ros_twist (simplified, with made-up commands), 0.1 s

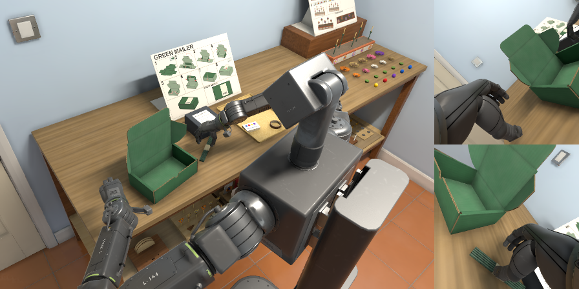R 528 -198 862, 5 3 -100, 90 44 6, 38, tips 12 14 104, 18 65 105, 3 65 105, -11 65 102, -23 67 92. L 507 225 923, 45 -20 -87, -79 35 -50, 53, tips 12 -6 104, 18 -73 105, 3 -72 105, -10 -72 103, -23 -74 92. Base. Camera -147 551 1770, 47 -57 -67, -74 -67 5

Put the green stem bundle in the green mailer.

right_twist: {linear: {x: 0.000, y: 0.000, z: 0.000}, angular: {x: 0.00, y: 0.00, z: 0.00}}
right_gripper: {position: 0.038}
right_thumb: {thumb_x: 0.000, thumb_y: 0.000, thumb_z: 0.000}
right_index: {index_x: 0.000, index_y: 0.000, index_z: 0.000}
right_middle: {middle_x: 0.000, middle_y: 0.000, middle_z: 0.000}
right_ring: {ring_x: 0.000, ring_y: 0.000, ring_z: 0.000}
right_little: {little_x: 0.000, little_y: 0.000, little_z: 0.000}
left_twist: {linear: {x: 0.000, y: 0.000, z: 0.000}, angular: {x: 0.00, y: 0.00, z: 0.00}}
left_gripper: {position: 0.054}
left_thumb: {thumb_x: 0.000, thumb_y: 0.000, thumb_z: 0.000}
left_index: {index_x: 0.000, index_y: 0.000, index_z: 0.000}
left_middle: {middle_x: 0.000, middle_y: 0.000, middle_z: 0.000}
left_ring: {ring_x: 0.000, ring_y: 0.000, ring_z: 0.000}
left_little: {little_x: 0.000, little_y: 0.000, little_z: 0.000}
cmd_vel: {linear: {x: 0.000, y: 0.000}, angular: {z: 0.00}}
